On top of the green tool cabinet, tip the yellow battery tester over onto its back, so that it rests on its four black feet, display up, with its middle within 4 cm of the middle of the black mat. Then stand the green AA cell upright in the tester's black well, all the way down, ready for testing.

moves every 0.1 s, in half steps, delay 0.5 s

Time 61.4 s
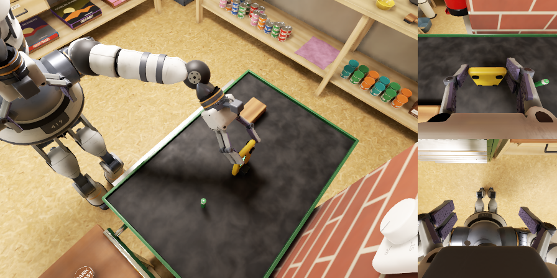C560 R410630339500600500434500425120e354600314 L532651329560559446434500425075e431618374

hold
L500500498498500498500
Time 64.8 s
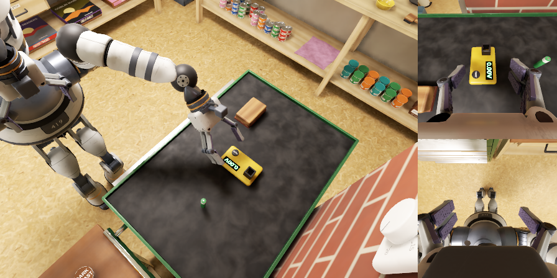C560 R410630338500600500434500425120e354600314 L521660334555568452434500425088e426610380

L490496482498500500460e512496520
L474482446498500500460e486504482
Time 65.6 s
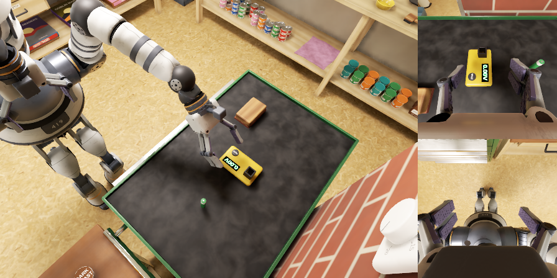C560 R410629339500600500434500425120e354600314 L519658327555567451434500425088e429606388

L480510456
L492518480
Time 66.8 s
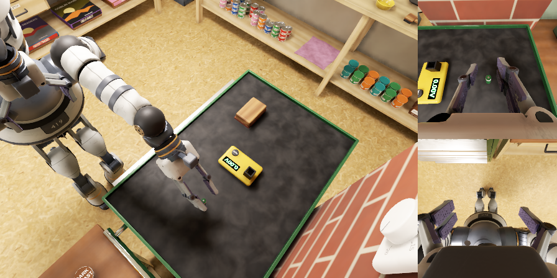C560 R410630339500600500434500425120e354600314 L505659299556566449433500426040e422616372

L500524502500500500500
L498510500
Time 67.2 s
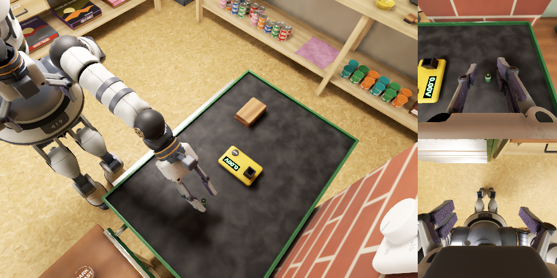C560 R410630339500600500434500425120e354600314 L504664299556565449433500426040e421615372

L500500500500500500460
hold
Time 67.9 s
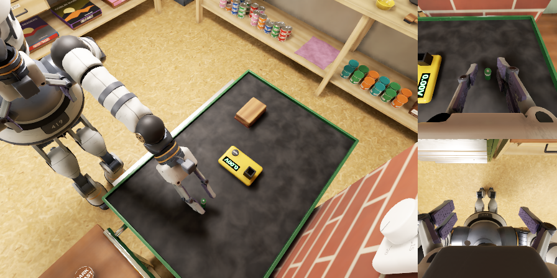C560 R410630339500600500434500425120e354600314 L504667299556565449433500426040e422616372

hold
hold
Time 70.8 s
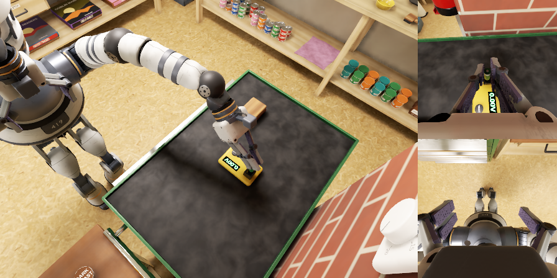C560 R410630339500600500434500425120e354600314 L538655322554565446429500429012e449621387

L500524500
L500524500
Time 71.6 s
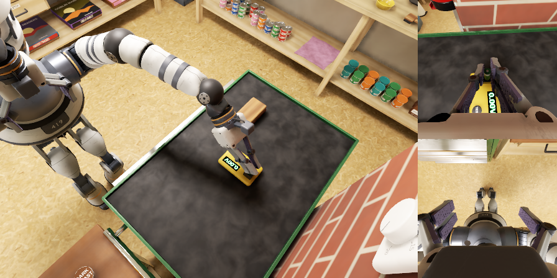C560 R410630339500600500434500425120e354600314 L537661321554565446429500429012e448621387

L500500500500500500520
hold
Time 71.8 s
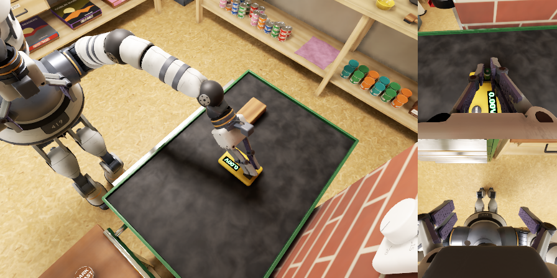C560 R410630339500600500434500425120e354600314 L537662321553566447429500429012e449621387

hold
hold
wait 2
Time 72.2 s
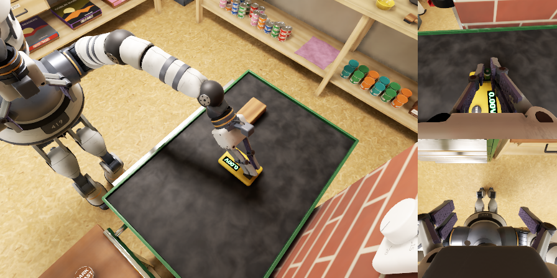C560 R410630339500600500434500425120e354600314 L537662321553566447429500429012e449621386

L498492502
L498478502
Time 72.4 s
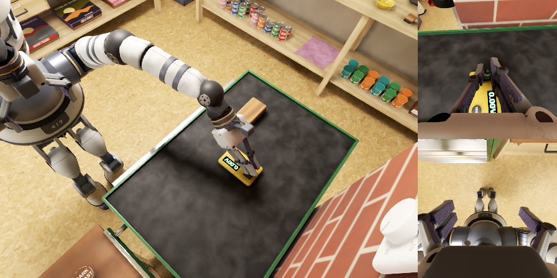C560 R410630339500600500434500425120e354600314 L537662321553566447429500429028e449621386

L492456510
L482438520
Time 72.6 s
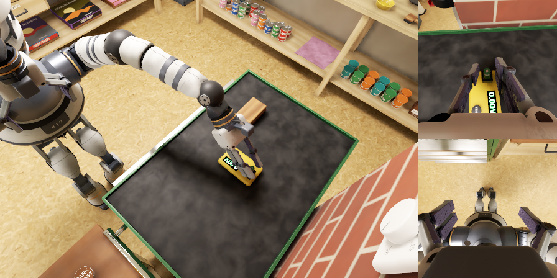C560 R410630339500600500434500425120e354600314 L537662321553566447429500429033e449621386

L466430536500500500538
L450440550
L448456550
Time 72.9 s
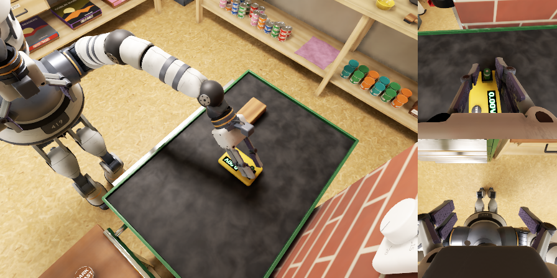C560 R410630339500600500434500425120e354600314 L537662321553566447429500429033e449621386

L458470540
L476484522
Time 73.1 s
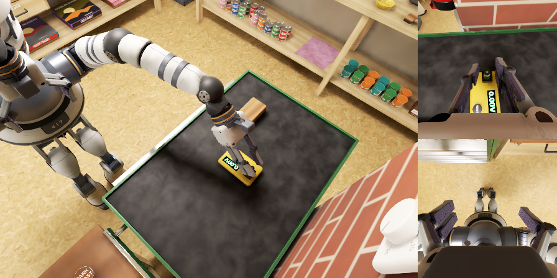C560 R410630339500600500434500425120e354600314 L537658322553566447429500429033e448620387

hold
L498500502
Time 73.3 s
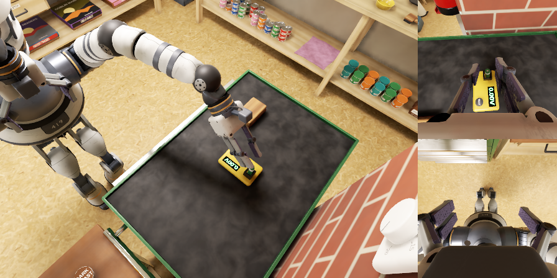C560 R410630339500600500434500425120e354600314 L532649327554565447429500429033e441610392

L500500502500500500500
L500500502
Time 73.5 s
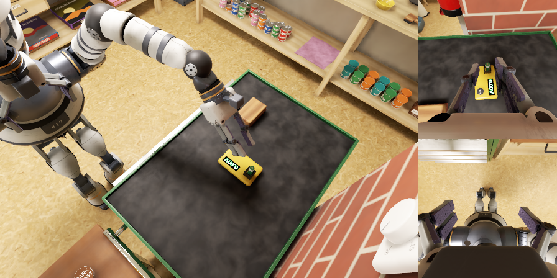C560 R410630339500600500434500425120e354600314 L527645332554565446429500429042e436605396

hold
hold
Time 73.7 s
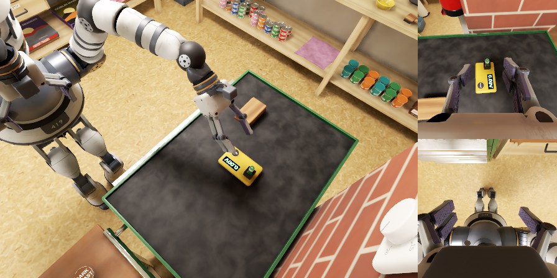C560 R410630339500600500434500425120e354600314 L525644333554565446429500429071e435604396

hold
hold
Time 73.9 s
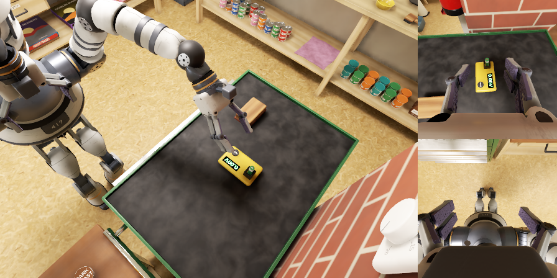C560 R410630339500600500434500425120e354600314 L525644333553566447429500429071e435604396

hold
hold
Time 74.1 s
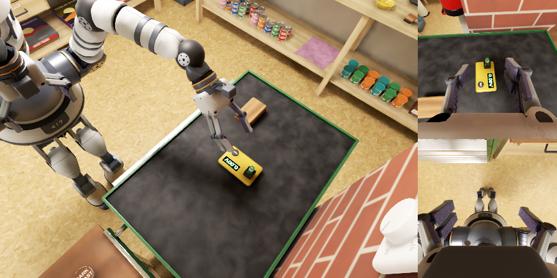C560 R410630339500600500434500425120e354600314 L525643334553565446429500429071e435604397

hold
hold
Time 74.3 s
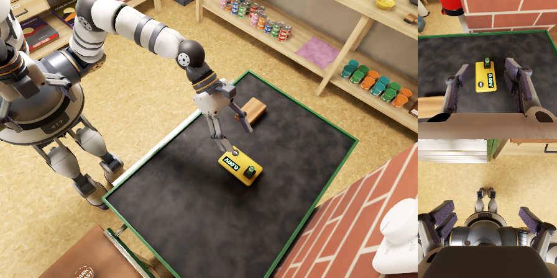C560 R410630339500600500434500425120e354600314 L525644334553565447429500429071e435604397

hold
hold
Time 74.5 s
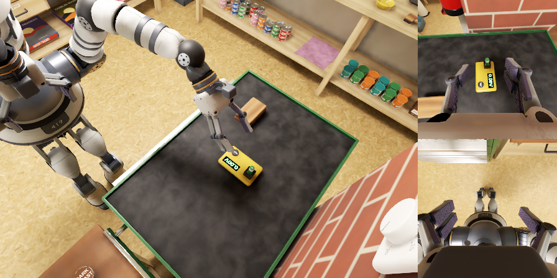C560 R410630339500600500434500425120e354600314 L525644334553565447429500429071e435604397

hold
hold
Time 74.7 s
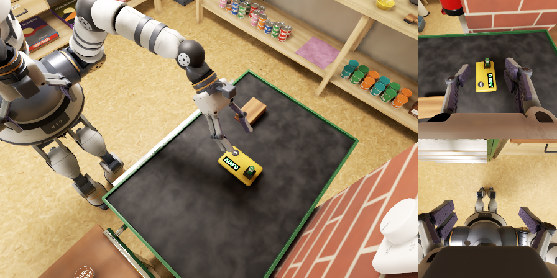C560 R410630339500600500434500425120e354600314 L525644334553565447429500429071e435604397

done
